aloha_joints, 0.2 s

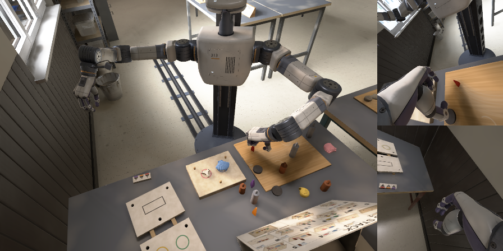R joints 90 79 -63 90 -104 83 -160, 540 -530 278, 0 0 -100, 98 -21 0, 18, tips 15 30 124, 24 63 125, 7 64 125, -10 41 66, -22 39 60. L joints 79 43 -75 81 119 -95 -81, 518 195 113, -4 2 -100, 54 84 -1, 36, tips 15 -12 112, 15 -82 113, 6 -43 74, -10 -40 66, -21 -39 60. Torso joints 596. Base. Camera 1166 91 878, -67 -21 -71, -21 97 -8
[1.385, 0.757, -1.305, 1.419, 2.073, -1.656, -1.418, 0.37, 0.015, -0.012, 0.112, 0.015, -0.082, 0.113, 0.006, -0.043, 0.074, -0.010, -0.040, 0.066, -0.021, -0.039, 0.060, 1.572, 1.379, -1.092, 1.563, -1.809, 1.447, -2.795, 0.19, 0.015, 0.030, 0.124, 0.024, 0.063, 0.125, 0.007, 0.064, 0.125, -0.010, 0.041, 0.066, -0.022, 0.039, 0.060, 0.596, 0.000, 0.000, 0.000]

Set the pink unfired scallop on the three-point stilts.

[1.393, 0.963, -1.290, 1.578, 2.116, -1.598, -1.317, 0.37, 0.015, -0.011, 0.112, 0.015, -0.081, 0.113, 0.006, -0.044, 0.074, -0.010, -0.040, 0.065, -0.022, -0.039, 0.059, 1.571, 1.379, -1.092, 1.564, -1.810, 1.447, -2.795, 0.19, 0.015, 0.030, 0.124, 0.024, 0.064, 0.125, 0.007, 0.064, 0.125, -0.010, 0.041, 0.066, -0.021, 0.039, 0.060, 0.596, 0.000, 0.000, 0.000]
